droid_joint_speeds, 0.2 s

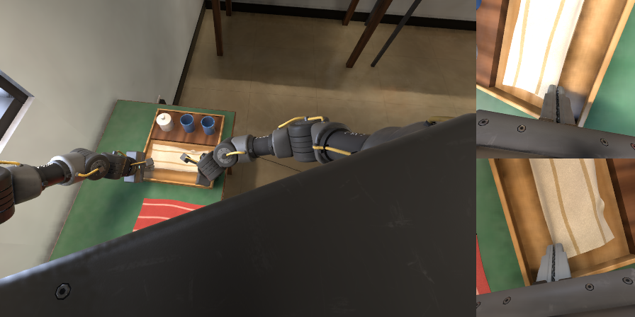R joints 37 8 -89 70 -26 -46 53, 445 12 28, 32 22 -92, 85 -50 18, 2. L joints 57 24 -118 63 -18 -5 13, 537 199 28, 24 -31 -92, -86 37 -35, 2. Torso joints 910. Base. Head -20 66. Camera 106 -20 862, 38 -14 -91, -34 -94 0

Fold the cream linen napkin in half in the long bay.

[0.00, 0.00, 0.00, 0.02, 0.00, -0.02, 0.00, 0.96, 0.00, 0.01, 0.00, 0.02, 0.00, -0.01, 0.00, 0.95, 0.000, 0.000, 0.000, 0.00, 0.00, 0.00]
